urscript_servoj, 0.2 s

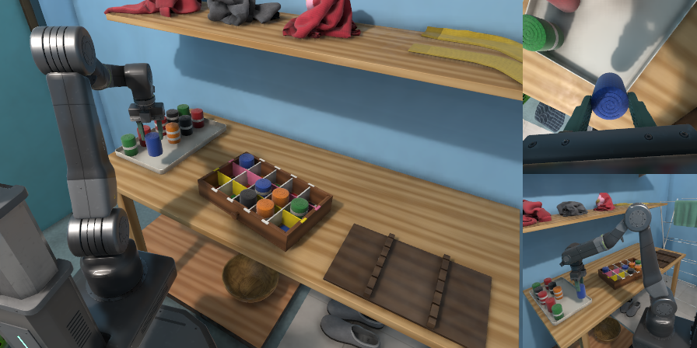R joints -20 25 86 0 69 0, 510 91 137, 0 0 -100, 34 -94 0, 51. Torso joints 322. Base. Camera -441 -540 768, 78 19 -60, 24 -97 1
servoj([-0.3417, 0.4317, 1.5037, 0.0017, 1.2026, -0.0087])
rq_move(137)
set_torso([0.322])
set_base([0.000, 0.000, 0.0000])

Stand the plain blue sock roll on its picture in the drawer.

servoj([-0.2557, 0.3550, 1.5516, -0.0015, 1.2351, -0.0932])
rq_move(173)
